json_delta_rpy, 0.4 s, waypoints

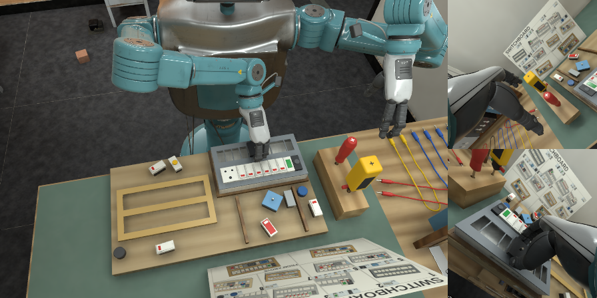R 382 61 84, 0 0 -100, 99 10 0, 43, tips 15 17 125, 21 75 126, 4 75 126. L 432 309 279, 0 0 -100, -100 0 0, 96, tips 15 12 123, 21 -106 124, 4 -106 125. Camera 842 -78 854, -51 5 -86, 9 100 0

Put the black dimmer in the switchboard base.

{"right": {"position": {"x": -0.2, "y": 0.0, "z": 0.1}, "grip": 0.53, "thumb": {"thumb_x": 0.0, "thumb_y": -3.0, "thumb_z": -0.1}, "index": {"index_x": 0.0, "index_y": 4.2, "index_z": 0.0}, "middle": {"middle_x": 0.0, "middle_y": 4.2, "middle_z": 0.0}}, "left": {"position": {"x": 0.1, "y": 0.0, "z": 0.4}}}
